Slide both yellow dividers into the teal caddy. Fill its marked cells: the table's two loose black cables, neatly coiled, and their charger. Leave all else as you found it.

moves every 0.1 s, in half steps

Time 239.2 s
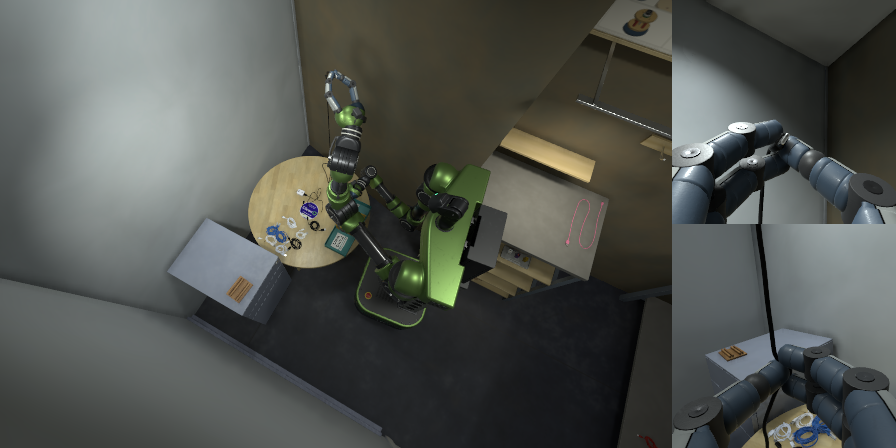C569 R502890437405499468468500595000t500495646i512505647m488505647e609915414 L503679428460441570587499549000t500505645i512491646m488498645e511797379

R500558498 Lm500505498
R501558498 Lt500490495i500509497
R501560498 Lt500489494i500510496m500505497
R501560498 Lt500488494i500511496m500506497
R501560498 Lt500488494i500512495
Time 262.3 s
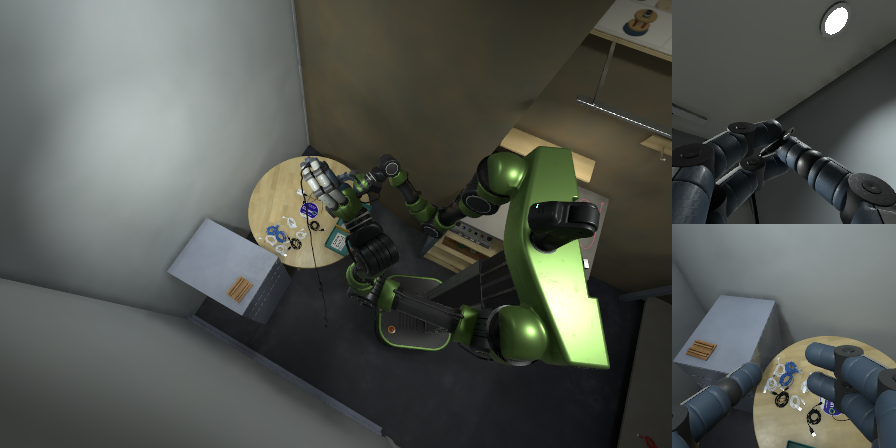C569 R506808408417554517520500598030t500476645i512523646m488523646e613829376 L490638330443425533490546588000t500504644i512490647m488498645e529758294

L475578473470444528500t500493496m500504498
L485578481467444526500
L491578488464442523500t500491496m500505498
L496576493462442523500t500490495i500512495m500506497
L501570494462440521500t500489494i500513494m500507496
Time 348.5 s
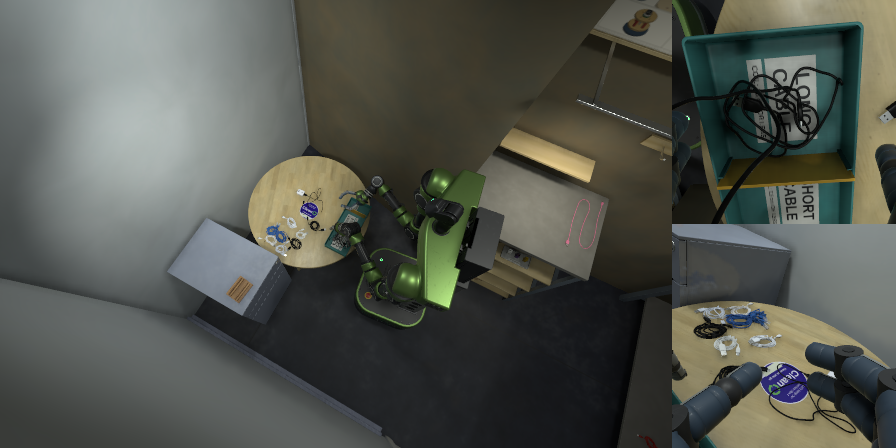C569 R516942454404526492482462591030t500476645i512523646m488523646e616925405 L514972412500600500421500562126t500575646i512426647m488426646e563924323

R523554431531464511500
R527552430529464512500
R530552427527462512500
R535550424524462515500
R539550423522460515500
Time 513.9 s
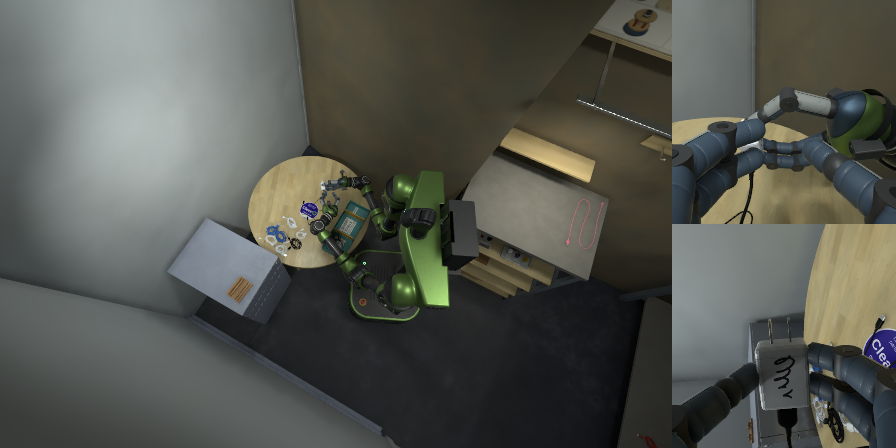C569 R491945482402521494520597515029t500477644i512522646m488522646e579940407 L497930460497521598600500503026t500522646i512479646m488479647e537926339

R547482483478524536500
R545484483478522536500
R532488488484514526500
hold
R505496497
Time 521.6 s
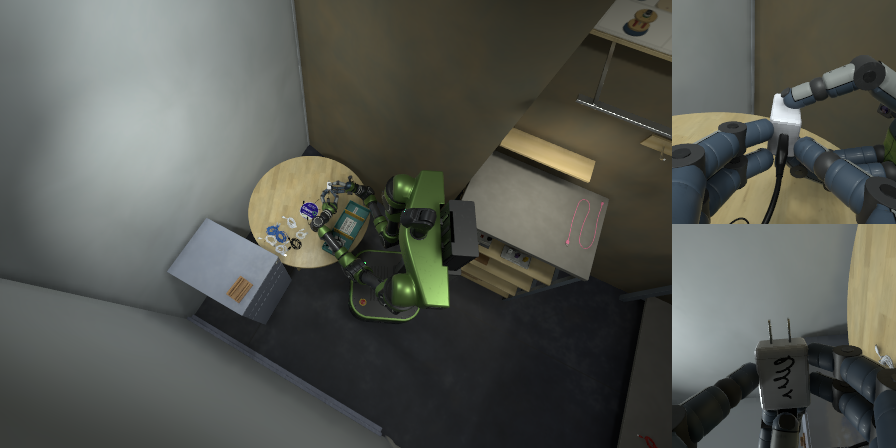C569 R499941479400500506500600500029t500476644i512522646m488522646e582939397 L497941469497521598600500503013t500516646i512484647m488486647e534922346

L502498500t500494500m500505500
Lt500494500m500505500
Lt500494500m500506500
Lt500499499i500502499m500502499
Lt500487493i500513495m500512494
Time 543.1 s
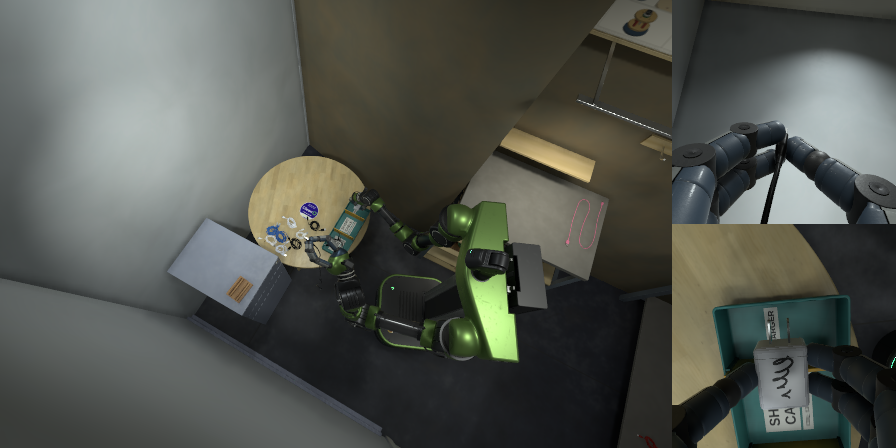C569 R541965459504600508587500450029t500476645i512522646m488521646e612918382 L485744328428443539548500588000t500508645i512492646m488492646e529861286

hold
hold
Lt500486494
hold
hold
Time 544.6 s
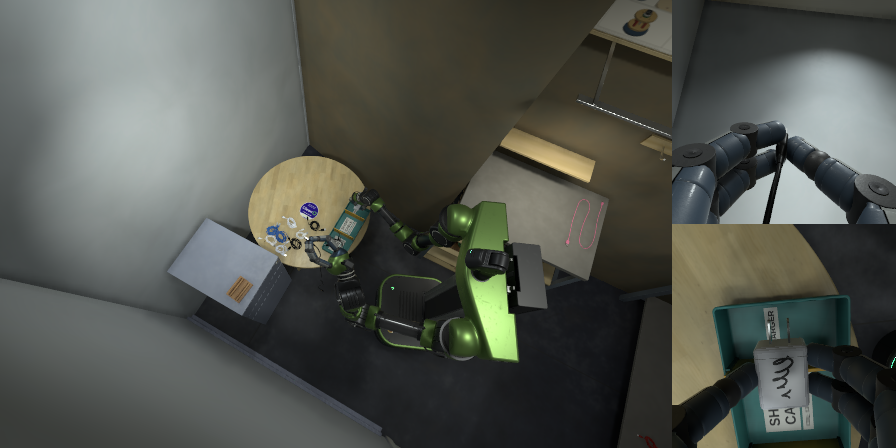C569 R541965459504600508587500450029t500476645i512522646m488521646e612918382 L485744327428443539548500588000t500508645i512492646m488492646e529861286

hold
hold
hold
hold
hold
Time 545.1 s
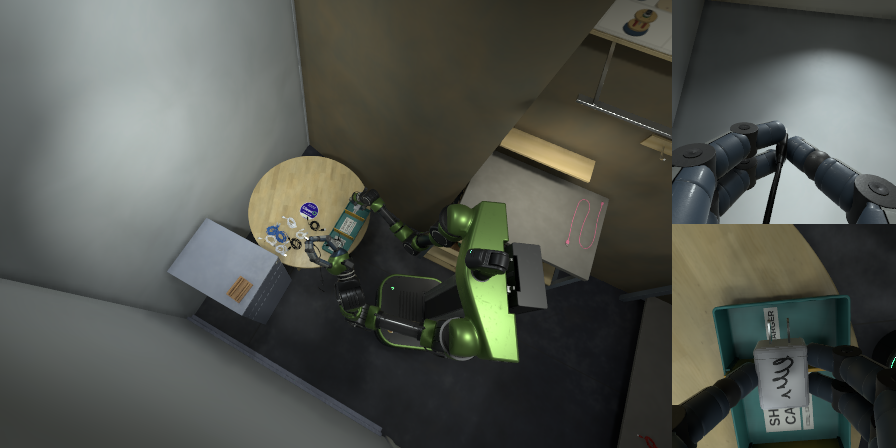C569 R541965459504600508587500450029t500476645i512522646m488521646e612918382 L485744327428443539548500588000t500508645i512492646m488492646e529861286

hold
hold
hold
hold
hold
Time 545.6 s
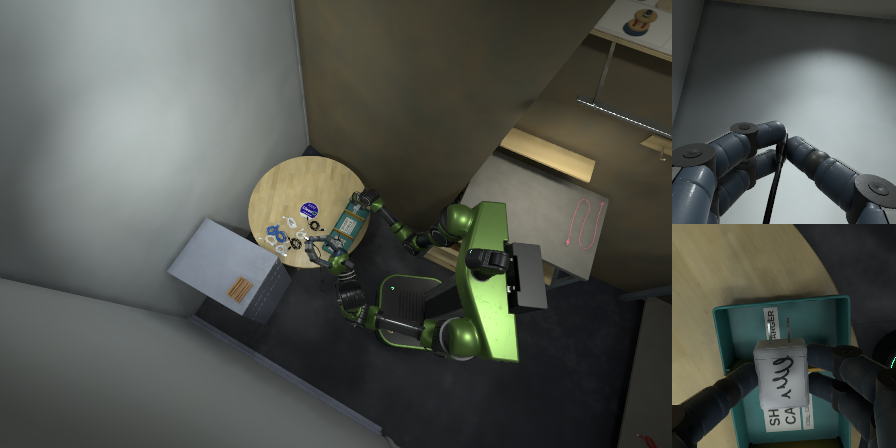C569 R541965459504600508587500450029t500476645i512522646m488521646e612918382 L485744327428443539548500588000t500508645i512492646m488492646e529861286

hold
Rt500525490i500480493
hold
hold
R501520498497500503500
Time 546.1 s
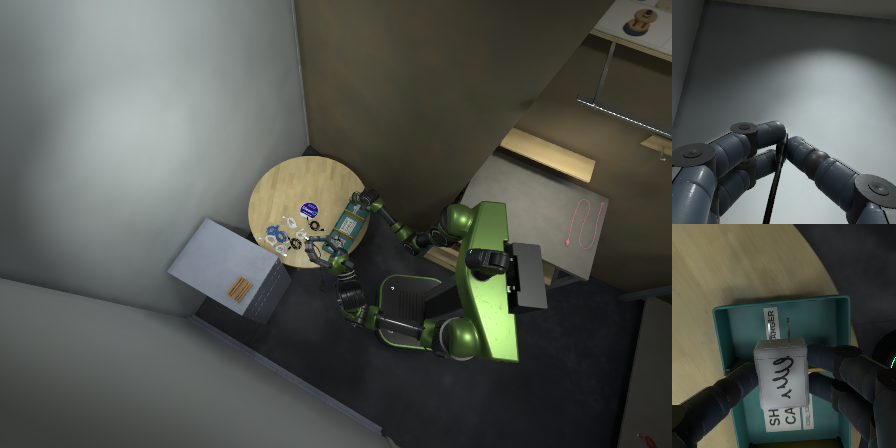C569 R541965459504600508587500450029t500476645i512522646m488521646e612918382 L485744327428443539548500588000t500508645i512492646m488492646e529861286

R501540498493500504500
R501558498489500507500
R500560498491500506500
R500556498
R502550500497500503500
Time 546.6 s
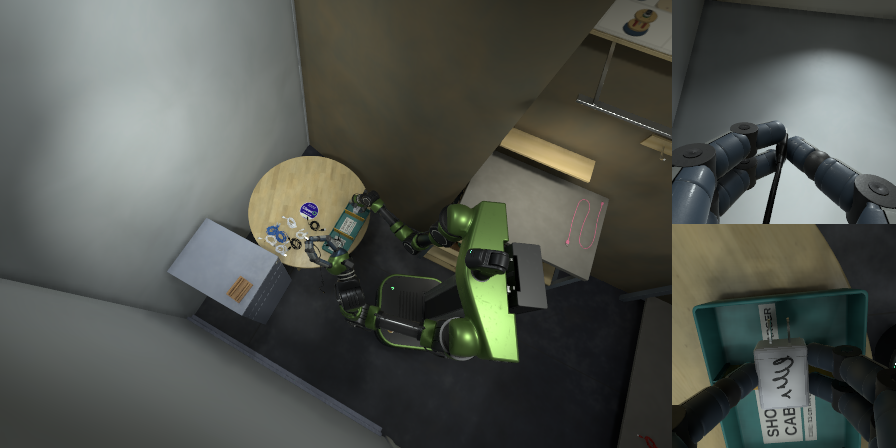C569 R541975458501600502587500450029t500476645i512522646m488521646e612918383 L485744328428443539548500588000t500508645i512492646m488492646e529861286

R502546500
R502546500
R500546498
R501542498
R501528498
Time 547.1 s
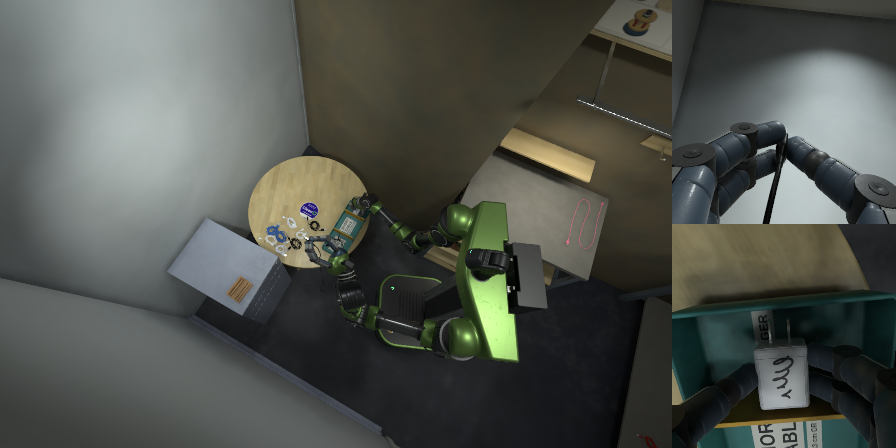C569 R541986458501600501587500450029t500476645i512522646m488521646e611918384 L485744328428443539548500588000t500508645i512492646m488492646e529861286

R501514498
hold
hold
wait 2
R501502498
R501506498
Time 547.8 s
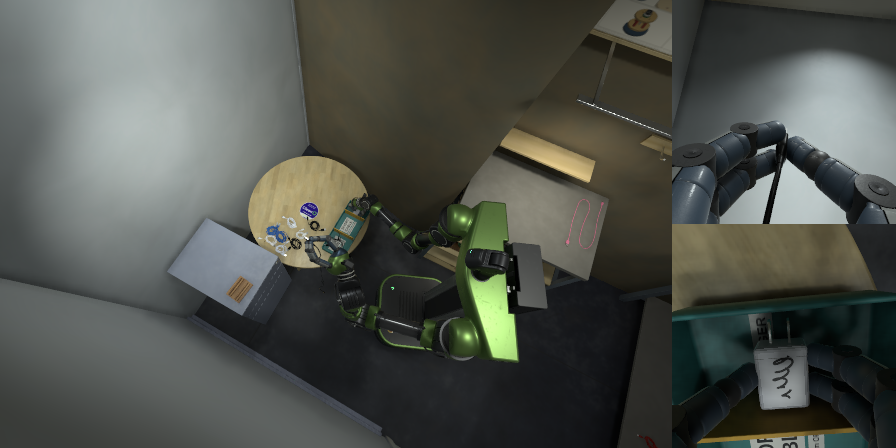C569 R541988458501600501587500450029t500476645i512522646m488521646e611918384 L485744328428443539548500588000t500508645i512492646m488492646e529861286

R501510498
R500512500
R500512500
R500510500
R501506498
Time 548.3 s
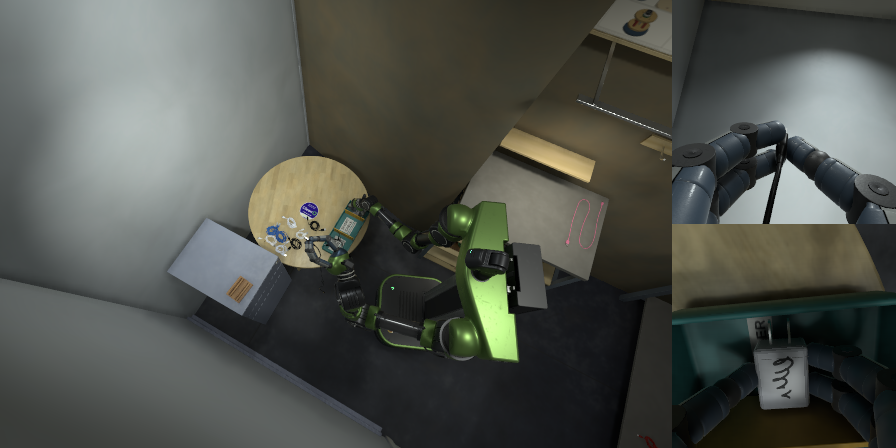C569 R540990458501600501587500450029t500476645i512522646m488521646e611918384 L485744327428443539548500588000t500508645i512492646m488492646e529861286

R502498500
hold
hold
R501498498
hold
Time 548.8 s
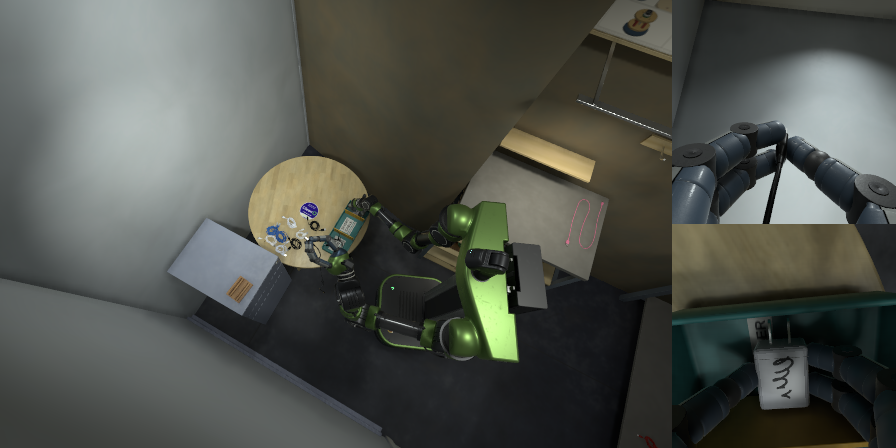C569 R540990458501600501587500450029t500476645i512522646m488521646e611918384 L485744327428443539548500588000t500508645i512492646m488492646e529861286

hold
Rt500522491i500482494m500481493
Rt500510497i500492498m500491498
Rt500499500i500501500m500501500
Rt500498500i500502500m500502500
Rt500498500i500503500m500503500
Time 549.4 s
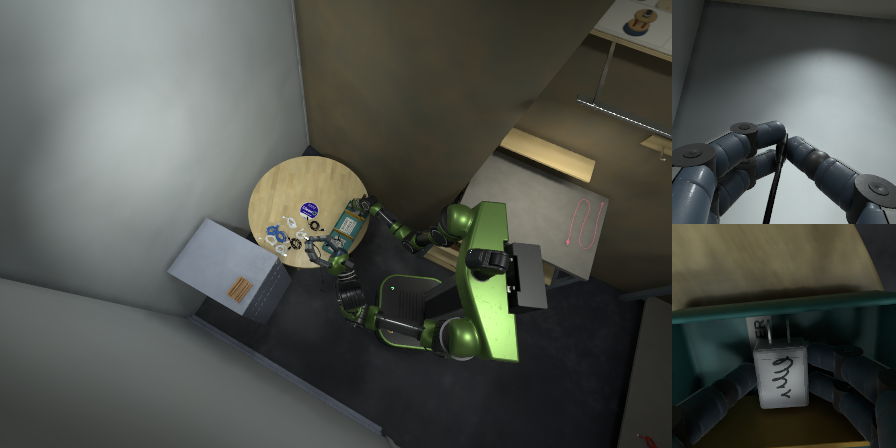C569 R541990458501600501587500450033t500473645i512523646m488523647e611918384 L485744327428443539548500588000t500508645i512492646m488492646e529861286

Rt500497500i500503500m500503500
R502498500t500495500i500506500m500507500
hold
hold
Rt500499501
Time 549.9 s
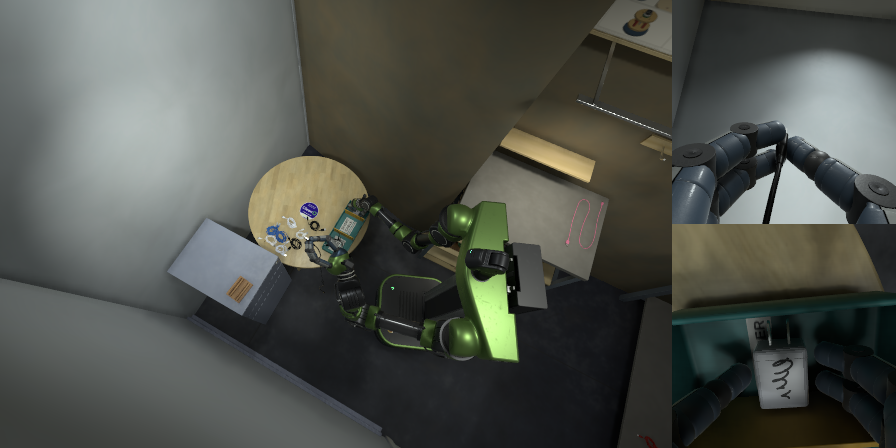C569 R541990458501600501587500450045t500468645i512530646m488530647e611918384 L485744327428443539548500588000t500508645i512492646m488492646e529861286

Ri500501501
R501486498
R501470498i500501500
R501456498
R500448500
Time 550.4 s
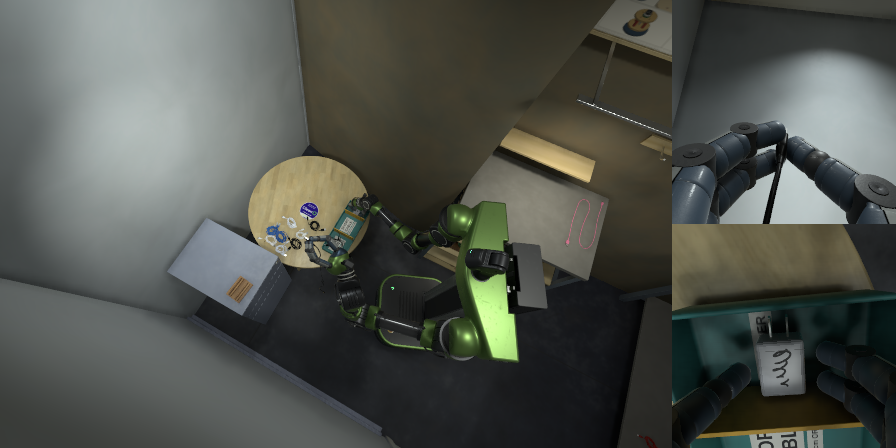C569 R541986458501600501587500450046t500468646i512531646m488531647e611918383 L485744327428443539548500588000t500508645i512492646m488492646e529861286

R500444500
R500438500
R502426500
R501412498
R499408486503492505500
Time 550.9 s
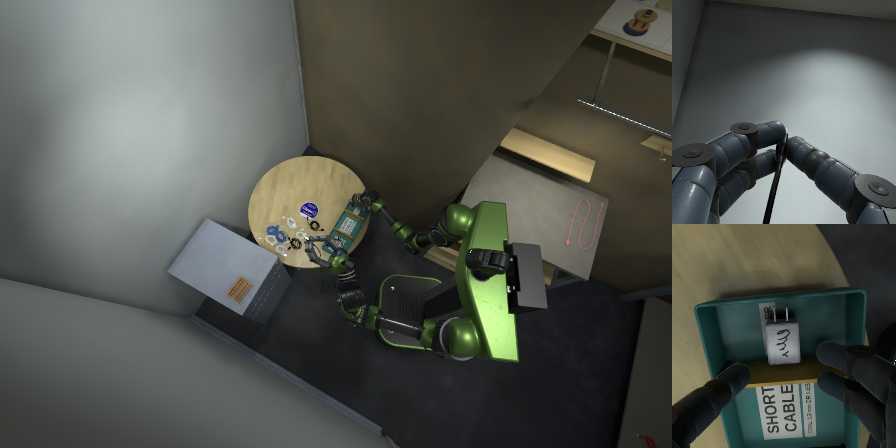C569 R541971458500600502587500450046t500468646i512531646m488531647e612918383 L485744328428443539548500588000t500508645i512492646m488492646e529861286

R495414468509480512500
R490422451512468518500
R489426445515464521500
R487426444515462521500
R487428446516462523500
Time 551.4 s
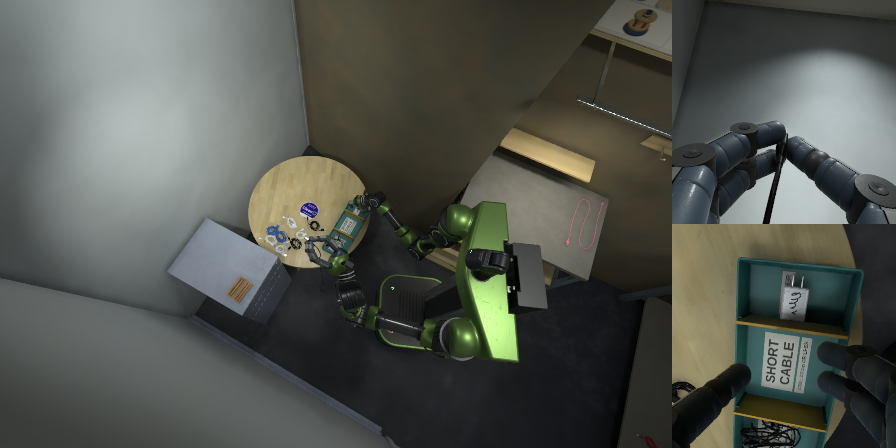C569 R538955449486599510595516472046t500468646i512531646m488531647e618920376 L485744327428443539548500588000t500508645i512492646m488492646e529861286

R489428445516462523500
R489428445516464523500
R489426445516464523500
R487426444514462523500
R489426445513462522500
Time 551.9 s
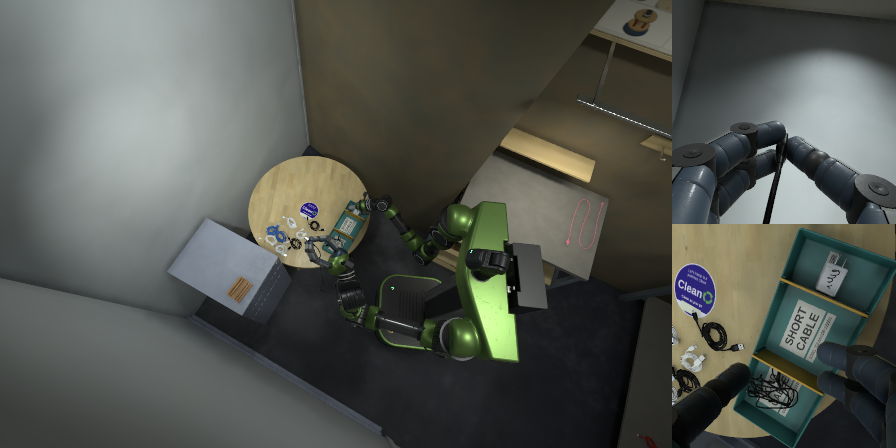C569 R535941439469594515595532498046t500468646i512531646m488531647e624920368 L485744327428443539548500588000t500508645i512492646m488492646e529861286

R489428445513462522500
R489428445516462523500
R487428446516462523500
R487428446516462523500
R488426447514462523500
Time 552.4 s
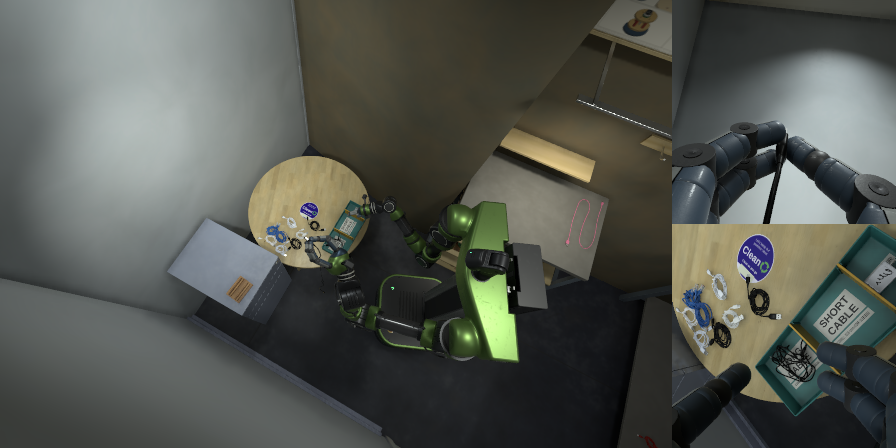C569 R531924426449585514584546530046t500468646i512531646m488531647e627920365 L485744327428443539548500588000t500508645i512492646m488492646e529861286

R488428447514462523500
R490428447514462523500
R488428447516462523500
R487428446516462523500
R488428447516462523500
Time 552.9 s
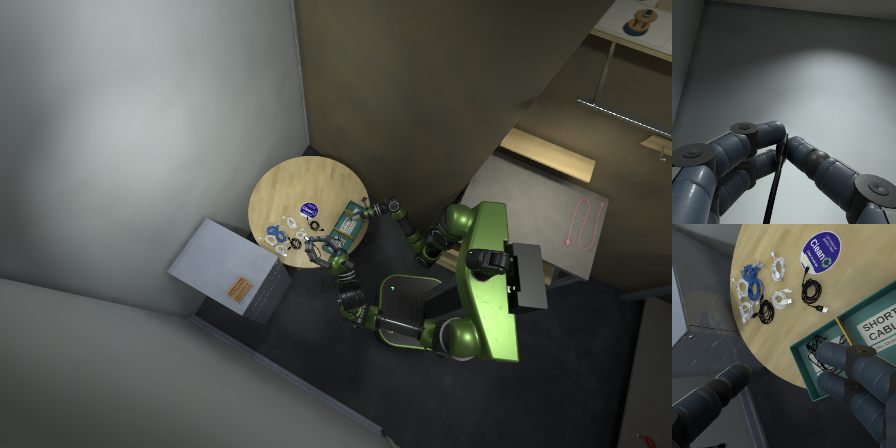C569 R528909415433574506563553556046t500468646i512531646m488531647e627920365 L485744327428443539548500588000t500508645i512492646m488492646e529861286

R488428447513462522500
R488428447513462522500
R487428446516462523500
R487428446516462523500
R488428447516462523500
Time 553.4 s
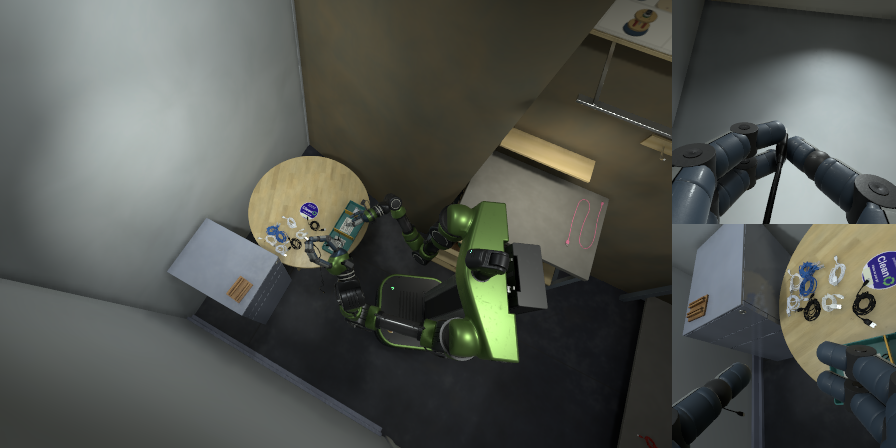C569 R525896405423563495540554574046t500468646i512531646m488531647e623920369 L485744327428443539548500588000t500508645i512492646m488492646e529861286

R491444461510472518500
R494466477507482511500
hold
hold
hold
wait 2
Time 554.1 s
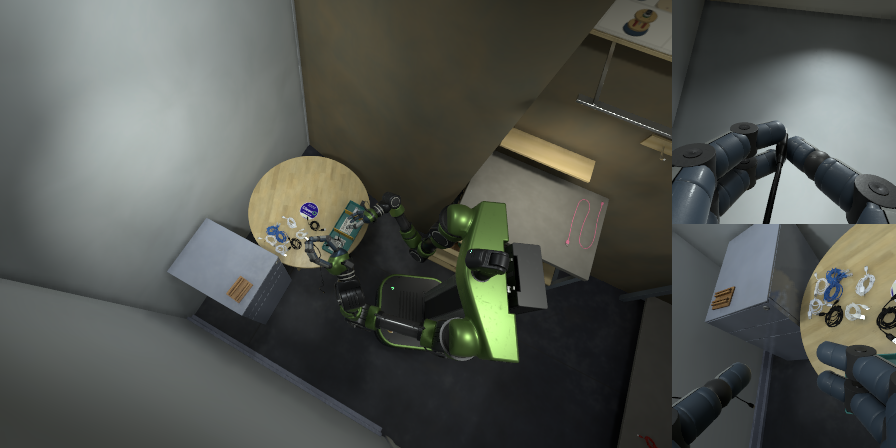C569 R524888400419557488525552582046t500468646i512531646m488531647e620920373 L485744327428443539548500588000t500508645i512492646m488492646e529861286

R502500500
hold
hold
R504500499
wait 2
R502498500
L503500497
L503538497497500495500
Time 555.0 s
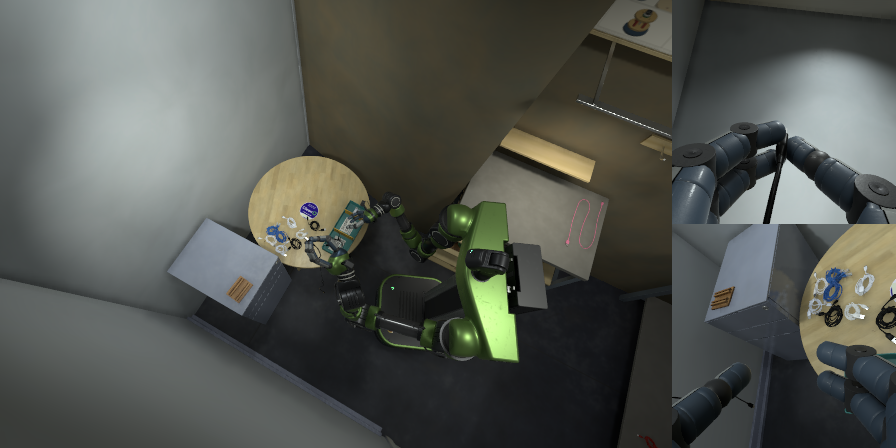C569 R524889400419557488525552581046t500468646i512531646m488531647e620920373 L485744327428443539548500588000t500508645i512492646m488492646e529861286

L503592497489498488500
L501642498484498483500
L503664497483498481500
L503668497483498479500t500483492i500514494m500517492
L503668497483496479500t500481490i500516492m500518490
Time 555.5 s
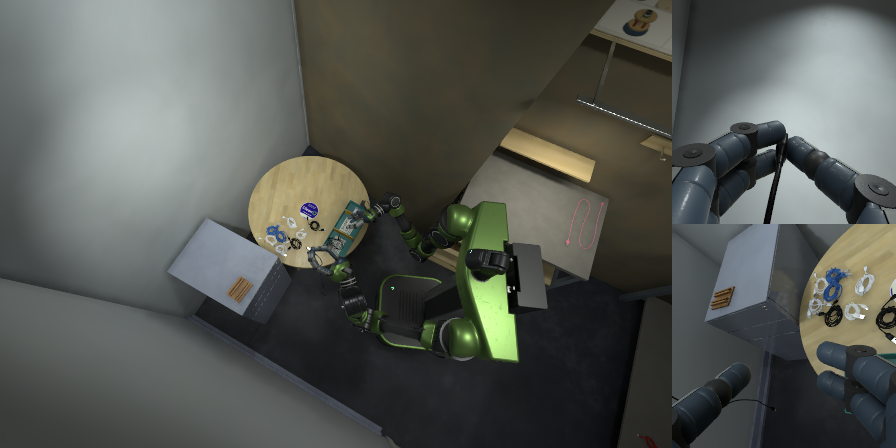C569 R524889400419557488525552581046t500468646i512531646m488531647e620920373 L485774327421457544547504588000t500508645i512492646m488492646e538879282

L504668499480496478500t500479488i500518491m500520489
L502668500480496478500t500478488
L502660500474496486500t500479489
L501652498469492497500
L503642497461488509500
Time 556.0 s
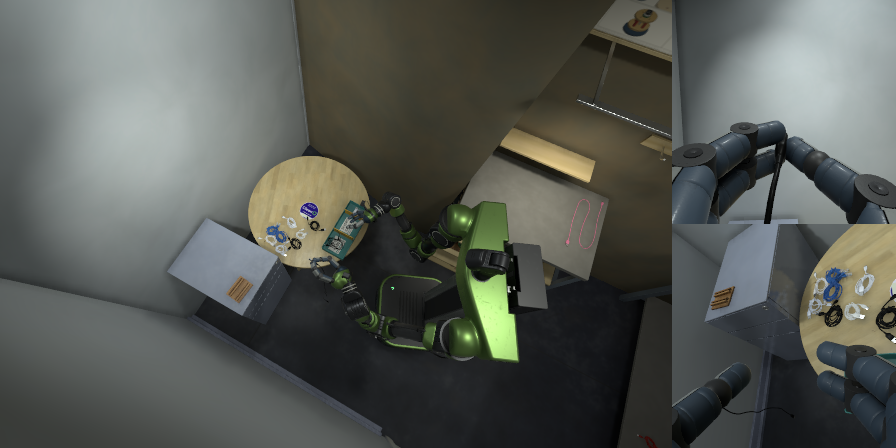C569 R524889400419557488525552581046t500468646i512531646m488531647e620920373 L485805328416472546544512589000t500508645i512492646m488492646e555899276

L501634498455486517500
L502628500452486524500
L502624500451486526500
L502622500451484526500
L504620499449484527500
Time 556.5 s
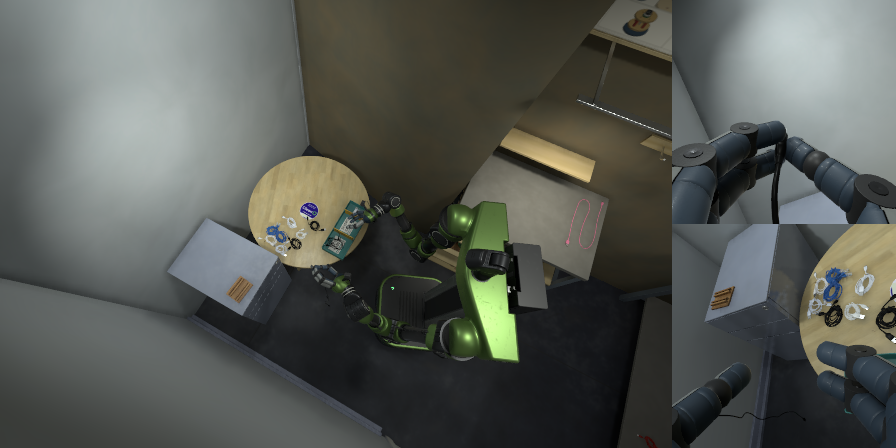C569 R524889400419557488525552581046t500468646i512531646m488531647e620920373 L485836327415473546528551581000t500508645i512492646m488492646e573911272

L504620499449484527500t500483491i500515492m500518491
L502618500447484527500t500486494i500513494m500515493
L503604497445484527500
L505586497441484530500
L511572493438484531500t500485493i500512494
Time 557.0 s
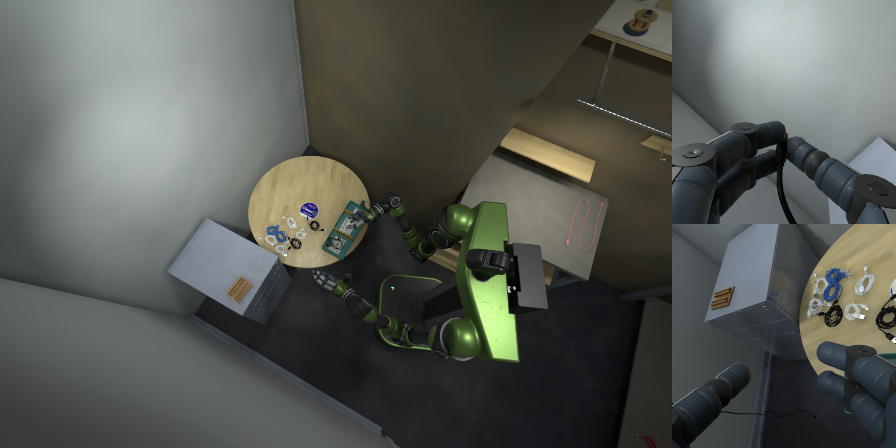C569 R524889400419557488525552581046t500468646i512531646m488531647e620920373 L486858327416474547505583556000t500508645i512493646m488493646e589917268

L516564490435484530500
L522560487433484528500i500513494
L527556483433484528500t500484492m500516492
L529550483433484528500t500483491i500514493m500517492
L531544482433486530500t500482491i500515493
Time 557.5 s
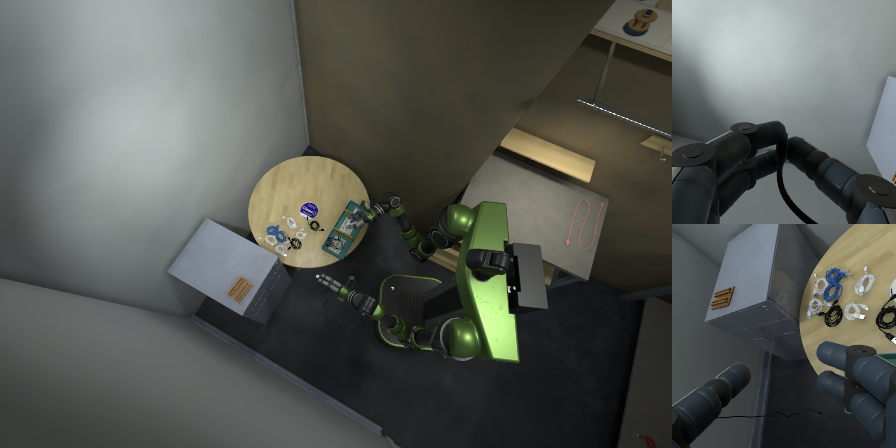C569 R524889400419557488525552581046t500468646i512531646m488531647e620920373 L490871325415479549482598510000t500508645i512493646m488492646e599919265

L531538482431486531500t500478487i500516492m500518491
L531536484431486531500
L529532485431484531500t500483491i500512495m500514494
L529532485431484531500t500482491i500513494m500515493
L529532483431484531500t500484492i500512495m500514494
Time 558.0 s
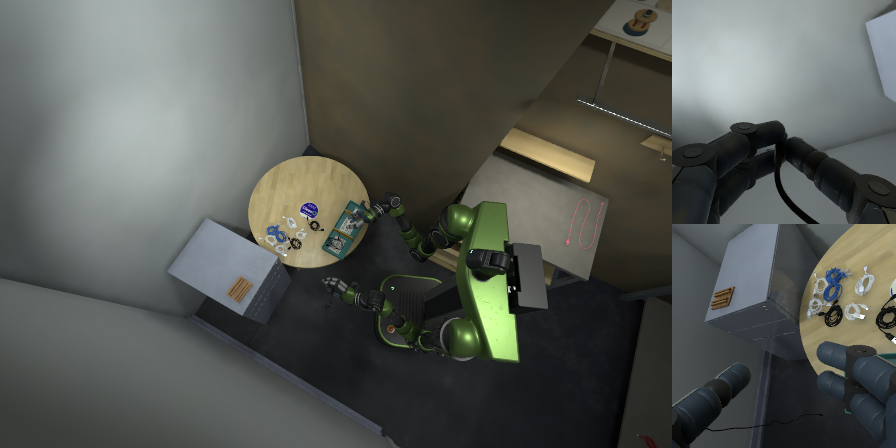C569 R524889400419557488525552581046t500468646i512531646m488531647e620920373 L496878322414485549462583460000t500508644i512492646m488492646e608920261

L529534483431484531500
L527534483431484531500
L527532485431484531500
L522524489448488523500
L515514492470492513500
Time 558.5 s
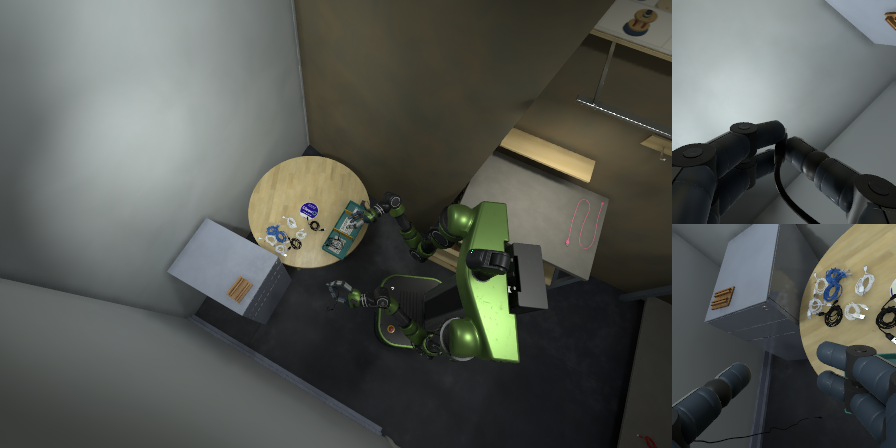C569 R524889400419557488525552581046t500468646i512531646m488531647e620920373 L501885319412490546455548424000t500508644i512492646m488492647e616920255

hold
hold
hold
hold
L502498500
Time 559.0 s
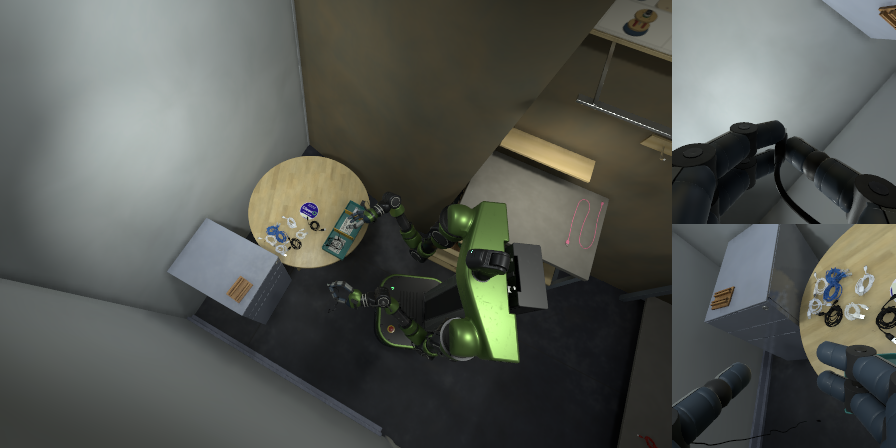C569 R524889400419557488525552581046t500468646i512531646m488531647e620920373 L501885318412490546455545423000t500508644i512492646m488492647e617920254

hold
L500498502
hold
hold
hold
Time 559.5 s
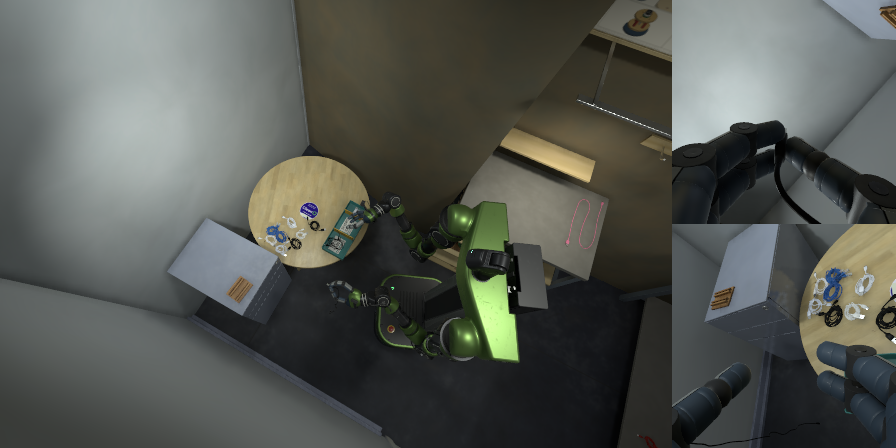C569 R524889400419557488525552581046t500468646i512531646m488531647e620920373 L501885319412490546455545423000t500508644i512492646m488492647e616920255

L502500500
hold
hold
hold
hold
